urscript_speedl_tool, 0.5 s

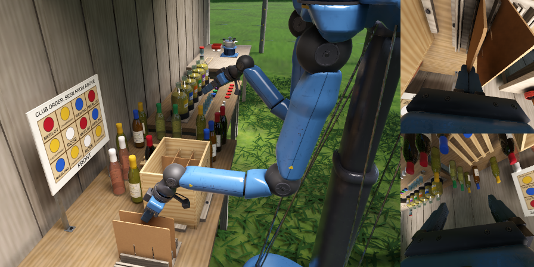R 47 468 1334, -61 63 49, -62 0 -78, 94. L -198 734 767, -50 86 11, -22 0 -98, 6. Base. Camera 922, -1 47 88, 100 2 0

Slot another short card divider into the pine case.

speedl(in_tool([0.000, 0.000, 0.000, 0.00, 0.00, 0.00]), a=5) # right
rq_move(0) # right
speedl(in_tool([-0.077, -0.011, -0.133, 0.00, 0.00, 0.00]), a=5) # left
rq_move(255) # left
set_base([0.000, 0.000, 0.000])
